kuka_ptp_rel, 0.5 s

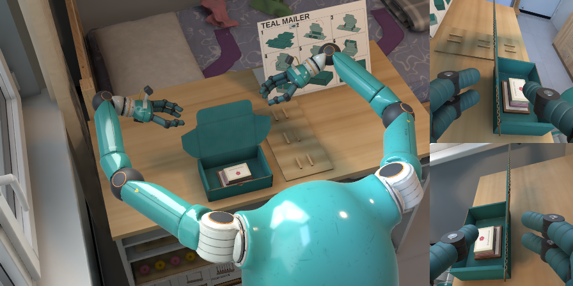R joints 75 49 -37 69 130 -79 33, 564 -84 1042, -13 91 -40, 97 4 -22, 40, tips 0 -30 145, 12 27 146, -12 27 147. L joints 77 53 -36 47 132 -100 18, 573 215 1040, -17 -90 -40, -97 9 21, 40, tips 0 29 146, 12 -28 147, -12 -28 147. Torso joints 454. Base. Camera -652 422 2374, 62 -16 -76, -29 -96 -3

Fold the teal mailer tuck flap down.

R: PTP_REL {A1 -0.74, A2 0.02, A3 0.54, A4 0.84, A5 0.71, A6 2.52, A7 3.51}
R: GRIP(39.4)
R: SET_thumb({thumb_x 0.0, thumb_y 1.3, thumb_z -0.2})
R: SET_index({index_x 0.0, index_y 2.0, index_z 1.2})
R: SET_middle({middle_x 0.0, middle_y 2.4, middle_z 0.2})
L: PTP_REL {A1 -0.94, A2 0.21, A3 0.80, A4 1.29, A5 1.41, A6 2.28, A7 4.27}
L: GRIP(40.3)
